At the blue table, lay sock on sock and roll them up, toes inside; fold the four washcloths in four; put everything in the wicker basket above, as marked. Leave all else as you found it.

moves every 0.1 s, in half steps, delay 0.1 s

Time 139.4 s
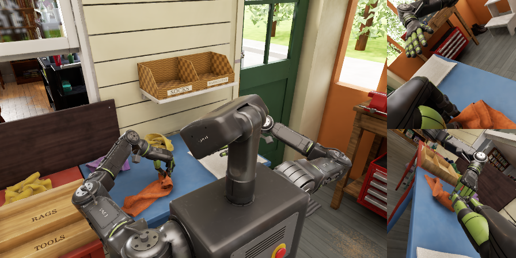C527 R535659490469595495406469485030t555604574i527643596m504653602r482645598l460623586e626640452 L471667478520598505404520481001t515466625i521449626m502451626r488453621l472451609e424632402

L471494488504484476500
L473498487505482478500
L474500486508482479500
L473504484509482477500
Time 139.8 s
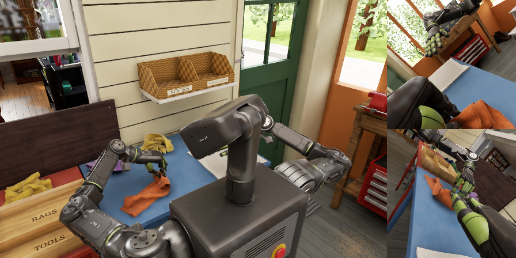C527 R535659490469595495406469485030t555604574i527643596m504653602r482645598l460623586e626640452 L465666475537592514413539469001t515466625i521449626m502451627r488453621l472451609e416641391

L474506481508482479500
L477508482507482481500
L479508482508482483500
L482512483508484486500e484526453
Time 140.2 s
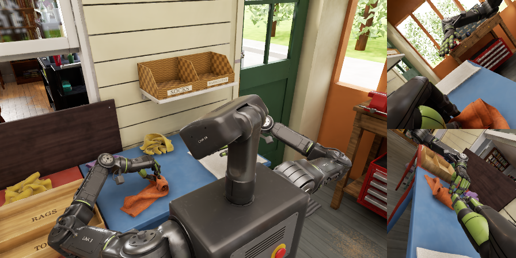C527 R535659490469595495406469485030t555604574i527643596m504653602r482645598l460623586e626640452 L461667473546585523424552461001t514466624i521449626m502451627r488453621l472451609e412647383

L485514484507484488500
L490512488506486491500
L491510489505490492500
L495508492504494495500
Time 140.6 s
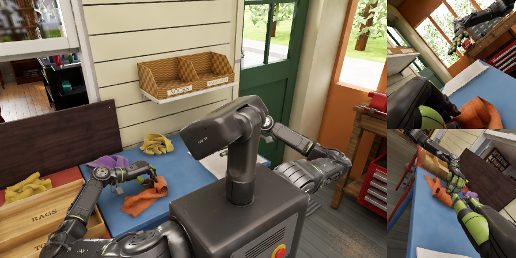C527 R535659489469595495406469485030t555604574i527643596m504653602r482645598l460623586e626641452 L458670470550580533433560456001t514466624i521449626m502451627r488453621l472451609e410653374

L497504495502496496500
L498502497
L498500497500498500500
hold
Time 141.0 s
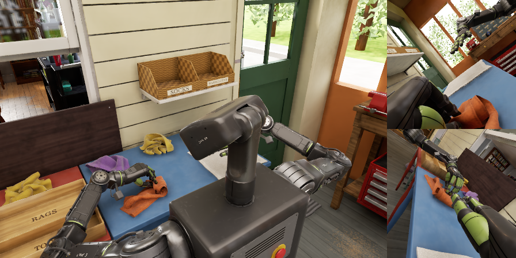C527 R535659490469595495406469485030t555604574i527643596m504653602r482645598l460623586e626641452 L458671470551579535436562455001t514466624i521449626m502451627r488453621l472451609e409655371

hold
hold
L497500495t504474490i498514494m503506496r499496501l500497500
L496500493t502490496i500498499m502496498r498486503l499492501
Lt501503500i501490500m502487499r500487500l499486501
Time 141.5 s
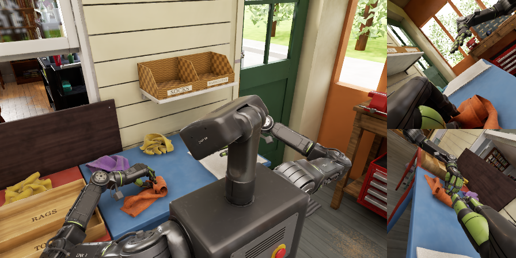C527 R535659490469595495406469485030t555604574i527643596m504653602r482645598l460623586e626641452 L457672469550579535436562455002t514465624i519447626m503448626r487448623l472447609e409655370

L500498496t501506500i503489500m501486500r501491499l500486500
Lt500508501i501489499m501489499r501493499l501491499
Lt500504500i500495499m500496499
Lt500501500m500500499
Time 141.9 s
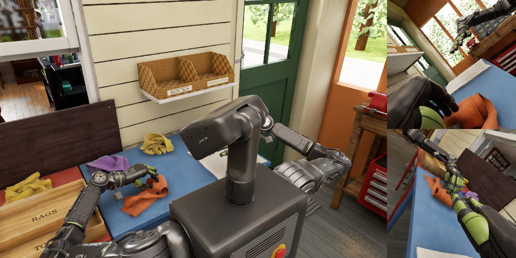C527 R535659490469595495406469485030t555604574i527643596m504653602r482645598l460623586e626641452 L457672469550579535436562455021t515471624i521435625m504434625r488437622l472434609e409655370

Li500501500
Lt500498500i500499500m500499500r500503500l500503500
Lt500494499i500501500m500501500r500504500
L499496498t501493499i500502500r500503500
L495492496499502503500t500499499i500499500m500498500r500497500l500497500
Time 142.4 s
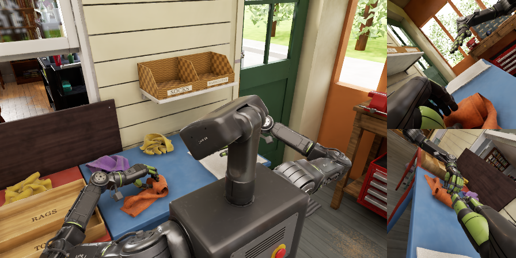C527 R535659490469595495406469485030t555604574i527643596m504653602r482645598l460623586e626641452 L457672469550579535436562455018t515467624i521435625m504435625r488438622l472436609e409655370

L494488494497502507500t500510500i500493500m500492500r500491500l500490501
L490482492492504510500t500517501i500489500m500489500r500488500l500488500
L488474493490506514500t500514501i500491500r500490500l501489500
L492472495489506519500r500493500
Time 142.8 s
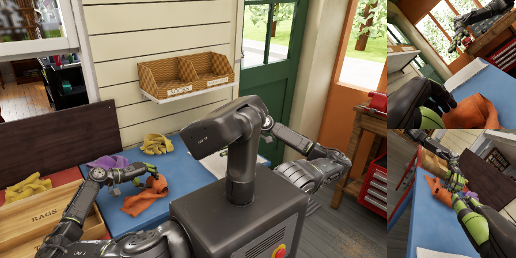C527 R535659490469595495406469485030t555604574i527643596m504653602r482645598l460623586e626641452 L455668468546584530430554454040t515480624i521425625m504425625r488427622l472424609e407650372

L499474498487506525500
L503474501487508525500
L503476501487508525500
L504478502486506526500
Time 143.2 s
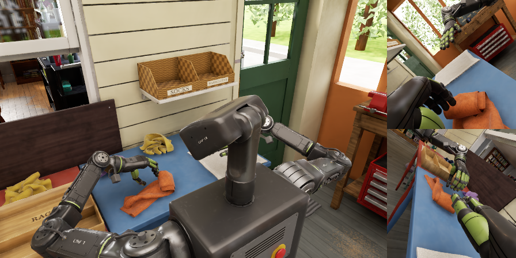C527 R535659490469595495406469485030t555604574i527643596m504653602r482645598l460623586e626641452 L455664468533592520420538454044t515483624i521424625m504424625r488423622l473421610e406642376

L507480503486508526500e508446538
L510482505487508525500
L513482506487508525500
L517486508487508525500
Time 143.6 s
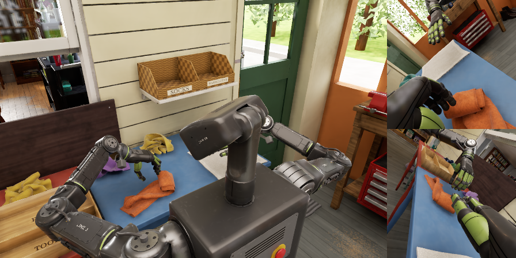C527 R535659490469595495406469485030t555604574i527643596m504653602r482645598l460623586e626641452 L456661469512599507411514456044t515483624i521424625m504424625r488423622l473421610e409629387

L518488510487508525500
L519492511489506524500
L521494510491506520500
L516496506494504513500
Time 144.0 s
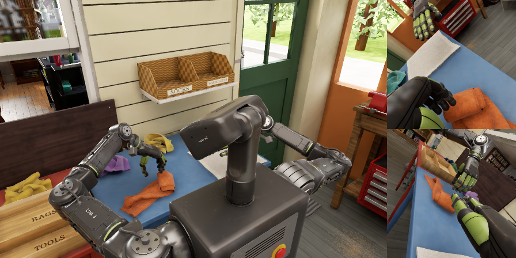C527 R535659490469595495406469485030t555604574i527643596m504653602r482645598l460623586e626641452 L459659472495600498408495460044t515483624i521424625m504424625r488423622l473421610e415622396

L509496504497502507500
L503498501499502503500
hold
hold
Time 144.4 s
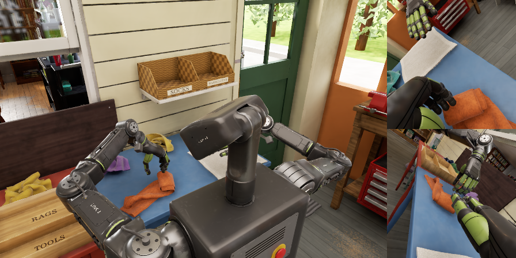C527 R535659490469595495406469485030t555604574i527643596m504653602r482645598l460623586e626641452 L461659472492600497408491462044t515483624i521424625m504424625r488423622l473421610e417621398

hold
L507498500500500500500t500496500i500501500r500501500l500501500
L515500505499504503500t500492499i500503500m500502500
L525502510499508506500t499500500i500501500m500501500
L535506513499510506500t500503500
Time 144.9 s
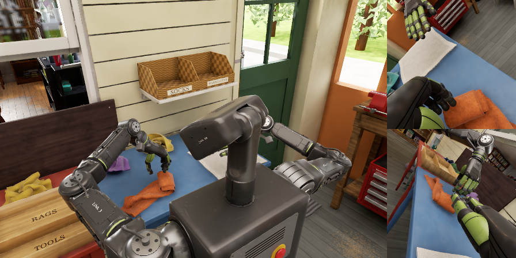C527 R535659490469595495406469485030t555604574i527643596m504653602r482645598l460623586e626641452 L464660474490599496407489465038t515478624i521426625m504425625r488424622l473422610e420620401

L539510516497512507500
L536514515497514507500
L532516513498514508500
L525518510498512508500e534496523
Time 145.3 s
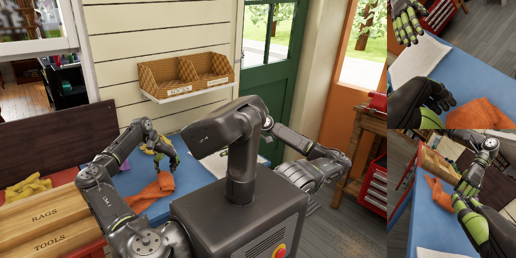C527 R535659490469595495406469485030t555604574i527643596m504653602r482645598l460623586e626641452 L471662477485599495405484473042t515482624i521425625m504425625r488424622l473422610e427620406

L518520505500512507500e524494515
L508522502499510506500e520502513
L502526499
L501532497500502500500
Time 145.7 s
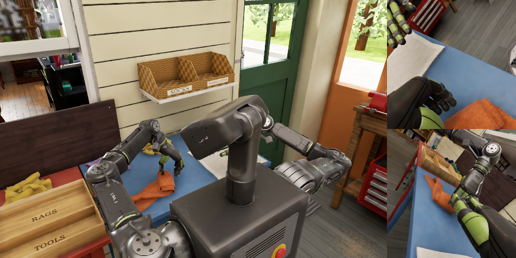C527 R535659490469595495406469485030t555604574i527643596m504653602r482645598l460623586e626641452 L474668479480598495404479481042t515482624i521425625m504425625r488424622l473422610e432620410

L498534497
L498530497
L501522497
L501514497
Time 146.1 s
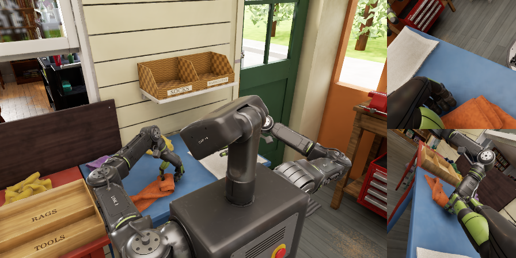C527 R535659490469595495406469485030t555604574i527643596m504653602r482645598l460623586e626641452 L474675479480598495404479481042t515482624i521425625m504425625r488424622l473422610e432624410

L501506497
hold
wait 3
Lt500495500i500504500m500504500r500506500l500503500
L498500497
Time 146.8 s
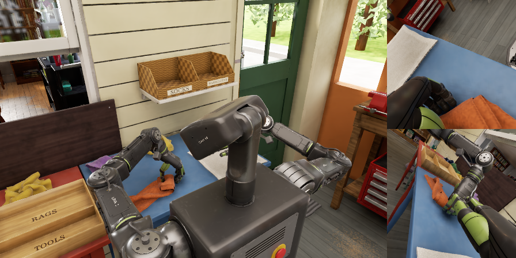C527 R535659490469595495406469485030t555604574i527643596m504653602r482645598l460623586e626641452 L474676479480598496404479481042t515482624i521425625m504425625r488424622l473422610e432626410

Li500504500m500504500r500506500l500503500
L499498498t500496500i500504500m500504500r500506500l500503500
Li500504500m500504500r500506500l500504500
Lt501496500i500504500m500504500r500506500l500504500
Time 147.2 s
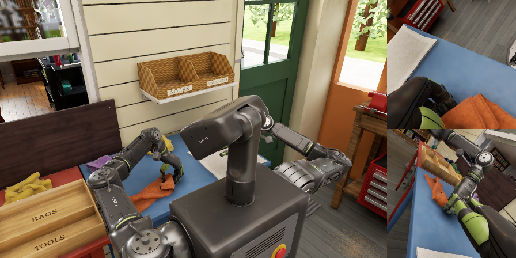C527 R535659490469595495406469485030t555604574i527643596m504653602r482645598l460623586e626641452 L473676479480598496404479481032t514478624i521431625m504431625r488433622l473426610e432626410

Lt501496500i500504500m500504500r500506500l500504500
Lt501495500i500504500m500504500r500506500l500505500
Lt500495500i500504500m500504500r500506499l500505500
Lt500495500i500504500m500504500r500506499l500506500
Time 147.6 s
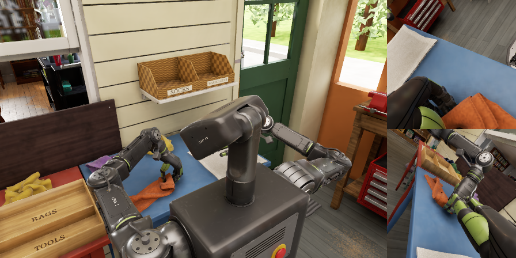C527 R535659490469595495406469485030t555604574i527643596m504653602r482645598l460623586e626641452 L474676479480598496404479481024t515475624i521436625m504436625r488441622l472432610e433626410

Lt500494500i500505500m500505500r500506500l500506500
Lt500493500i500505500m500505500l500506500
Lt501493500i500505500m500505500r500505500l500506500
Lt501492499i500506500m500505500r500506500l500506500
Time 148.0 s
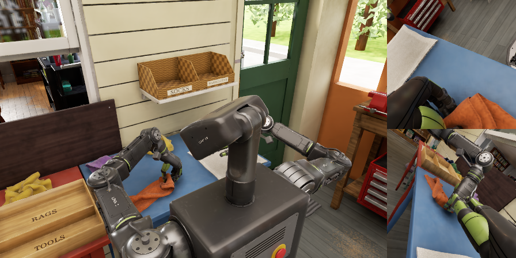C527 R535659490469595495406469485030t555604574i527643596m504653602r482645598l460623586e626641452 L474676479480598496404479481015t514471625i521441626m504442625r488448622l472441610e433626410

Lt501491499i500506500m500505500l500506500
Lt501496499i500507499m500506500l500506500
Li500508499m500506500l501506499
Li500508498m500507499
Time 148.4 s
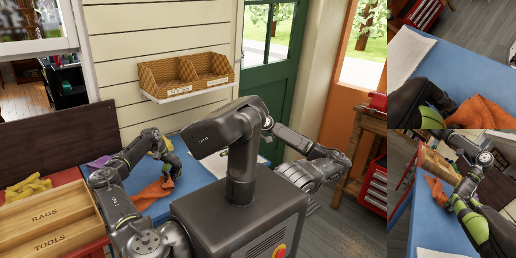C527 R535659490469595495406469485030t555604574i527643596m504653602r482645598l460623586e626641452 L474676479480598496404479481010t514470626i522445626m504446626r488452622l472448610e433625410

Lt501494499m500505499
Lt502481495i499509497m500505497l500501500
Lt503468489i498512494m501508495
Lt505460483i497517492m501510494
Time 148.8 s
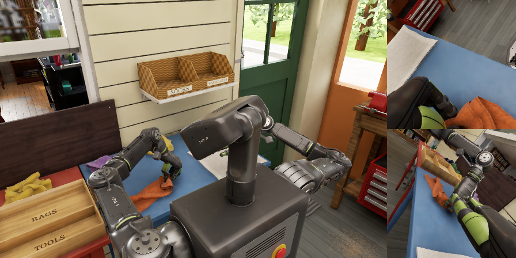C527 R535659490469595495406469485030t555604574i527643596m504653602r482645598l460623586e626641452 L474676479480598496404479481006t514470625i522450626m504449626r488452622l473451609e433625410

hold
L498500497
L495500496t504464484
hold
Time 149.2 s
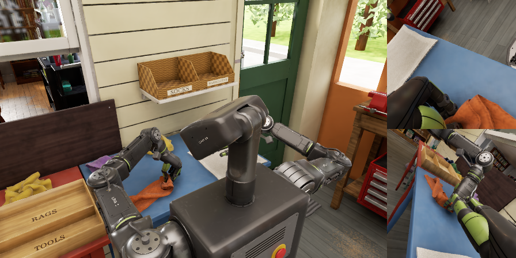C527 R535659490469595495406469485030t555604574i527643596m504653602r482645598l460623586e626641452 L473676479480598496404479481004t515467625i523448626m504448626r488452622l473451609e432626410

L495502496
L495502496m501512494
L493502497
hold
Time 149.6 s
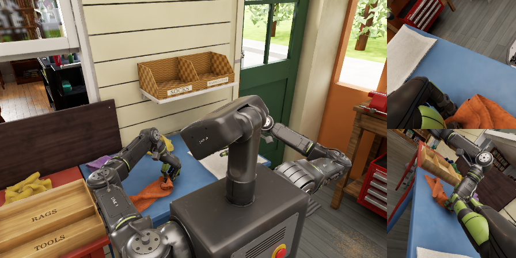C527 R535659490469595495406469485030t555604574i527643596m504653602r482645598l460623586e626641452 L473676479480598496404479481004t515467625i523448626m504448627r488452622l473451609e432626410

L495502496
L492502495
hold
L495502496
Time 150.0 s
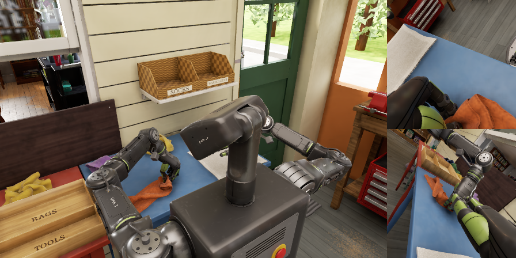C527 R535659490469595495406469485030t555604574i527643596m504653602r482645598l460623586e626641452 L472676479480598496404479481004t515467625i523448626m505448627r488452622l473451609e432626409

L495502496
L495502496501500502500
hold
hold
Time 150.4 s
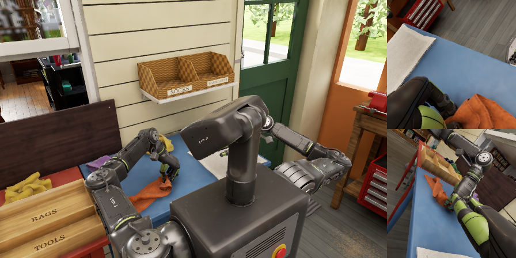C527 R535659490469595495406469485030t555604574i527643596m504653602r482645598l460623586e626641452 L471676478479598496404479481004t515467625i523448626m505448627r488452622l473451609e431626409

L496498498501500497500
L494496499501498494500
L493492497502496492500
L491486496502496489500
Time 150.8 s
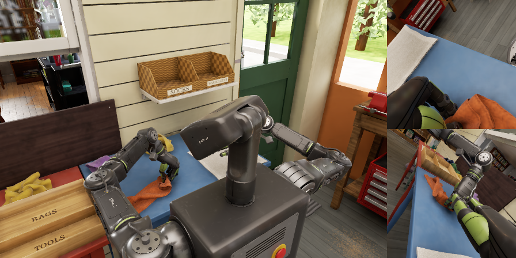C527 R535659490469595495406469485030t555604574i527643596m504653602r482645598l460623586e626641452 L471676479482598497404481480004t515467625i523448626m505448627r488452622l473451609e431626409

L488480496503496486500
L487478494504494483500
L483474492506492480500
L482474490507490477500
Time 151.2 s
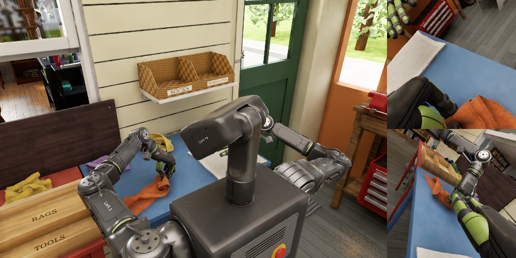C527 R535659490469595495406469485030t555604574i527643596m504653602r482645598l460623586e626641452 L469671478495600499403495475004t515467625i523448626m505448627r488452622l473451609e425628404

L479474490507488474500
L478476488508486476500e465516463
L474478486508482476500e460514456
L472480482508480476500
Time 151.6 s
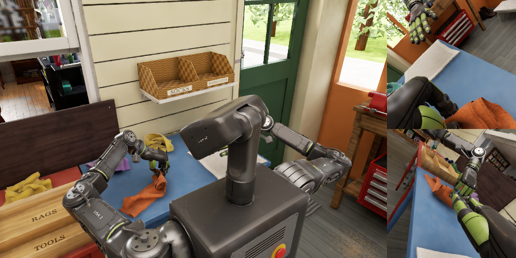C527 R535659490469595495406469485030t555604574i527643596m504653602r482645598l460623586e626641452 L465667476511599505407512467004t515466625i523448626m505447627r488452622l473451609e419631399

L471484481509480477500
L471488481509480477500
L472494478510480479500
L473498477511480481500
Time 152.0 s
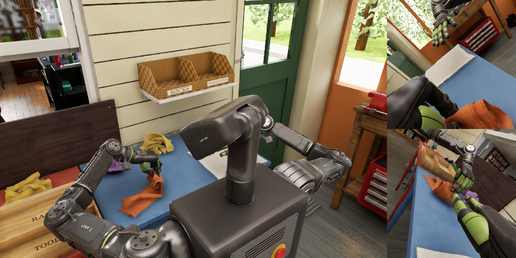C527 R535659490469595495406469485030t555604574i527643596m504653602r482645598l460623586e626641452 L459664473526595514416530454004t514466625i523448626m505447627r488452622l473451609e411636387

L476502473513480482500
L476504470511480484500i496520491
L478506469511480484500
L478506469512480485500
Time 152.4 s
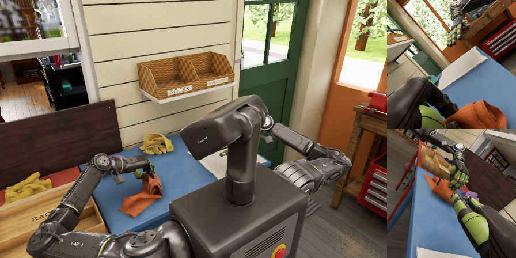C527 R535659490469595495406469485030t555604574i527643596m504653602r482645598l460623586e626641452 L455664468535590527429544445004t513466625i522447626m505447627r488452622l473451609e405643373

L479508471511480488500
L483510473510484489500
L486514474508486490500
L487516475507486493500e494508454
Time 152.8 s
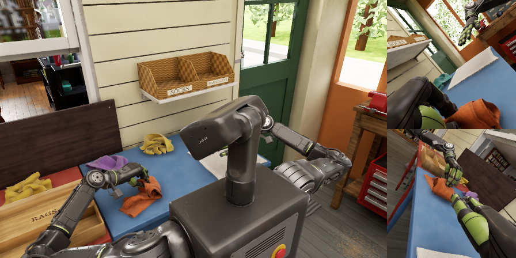C527 R535659490469595495406469485030t555604574i527643596m504653602r482645598l460623586e626641452 L451666462538584539441555440003t513465625i521447626m505447628r488452622l473451609e403648360

L489516479507488496500
L490516480506490494500
L492514484504492495500
L494512487503492498500
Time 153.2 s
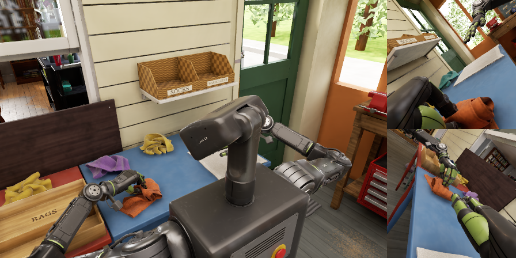C527 R535659489469595495406469485030t555604574i527643596m504653602r482645598l460623586e626641452 L448670458538580546450560438003t513465625i521447626m505447628r487452622l473451609e402650350

L496508490503494498500
L498504494
hold
L499500498
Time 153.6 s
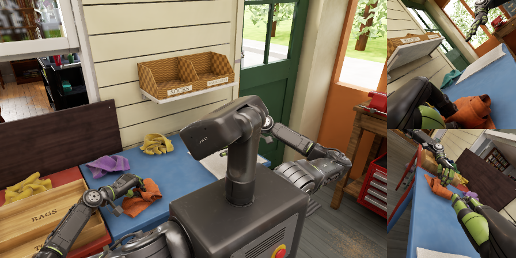C527 R535659489469595495406469485030t555604574i527643596m504653602r482645598l460623586e626641452 L448672457538579549452561437003t513465625i521447626m505446628r487452622l473451609e402652347

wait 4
L498498497t506468486i498519491m500512493r500500499l500499500
L497498495500498500500t504481493i499508496m500504496r500494500l499494501
L498500494t503498498i500493500m500492499r500484502l499487501
L498500494t503506500i500488500m500489499r500489500l500488500
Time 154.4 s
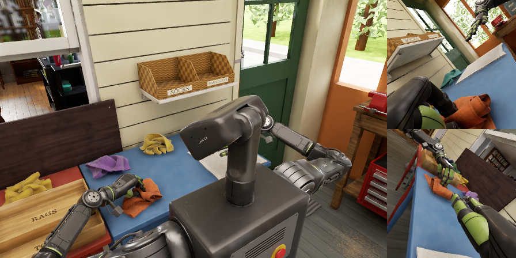C527 R535659489469595495406469485030t555604574i527643596m504653602r482645598l460623586e626641452 L447672457537579549453561437005t512464624i521445626m504444627r487448622l472447610e402652346

Lt503508501i500488500m500492498r500493499l500492500
Lt502507501i500493498r500496498l501493499
Lt500502500i500499499m500499499
Li500502500m500501500
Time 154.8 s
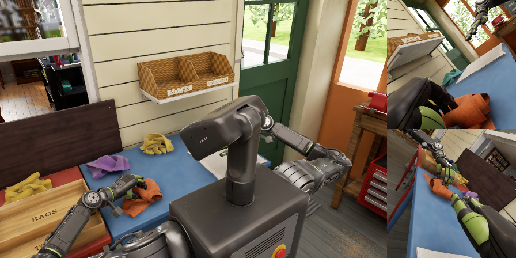C527 R535659489469595495406469485030t555604574i527643596m504653602r482645598l460623586e626641452 L447672456537579549453561437023t516472625i521433625m504435625r487437621l472435609e402651345

Lt499499500i500502500l500499500
Lt500495499i500501499r500504500l500504500
L499498498t501490498i500502499m500501499
Lt501493499
L499496498t500498499i499500500m500499500r500500501l500500501
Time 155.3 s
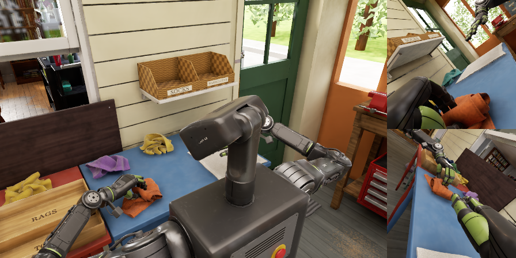C527 R535659489469595495406469485030t555604574i527643596m504653602r482645598l460623586e626641452 L447672456537579549453561437014t516465623i521436625m504436625r487439621l473437609e402652346

L497492495498500504500t499508501i500494501m500494501r500492501l499493501
L495484492494502506500t499517501i500488501m500487501r500490500l500488501
L492474491489504509500t500519501i500487500m500487500r500487500l500487500
L494472490484506512500m500491500r500490500l501488499
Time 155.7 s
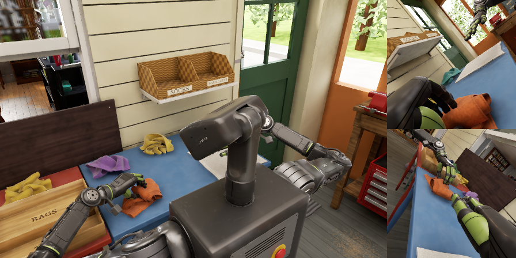C527 R535659489469595495406469485030t555604574i527643596m504653602r482645598l460623586e626641452 L446670455535582546450558435034t515476624i521427626m504427625r487431622l472428610e401649346

L497470495482508516500r500491500
L503472501481510519500t500502500
L505472504480510520500l500499500
L507474507480510520500
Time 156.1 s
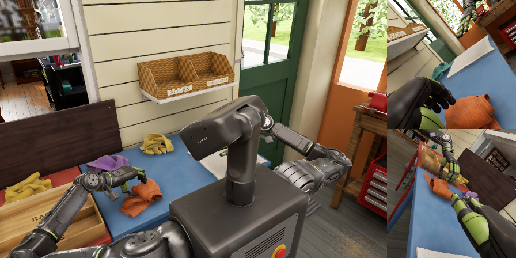C527 R535659489469595495406469485030t555604574i527643596m504653602r482645598l460623586e626641452 L446665454526591532439542432050t515486624i521421625m504421625r487420622l473418609e399641351

L508474509480512520500
L512478511480512520500e505456561
L514480515481510522500
L519480519481510522500
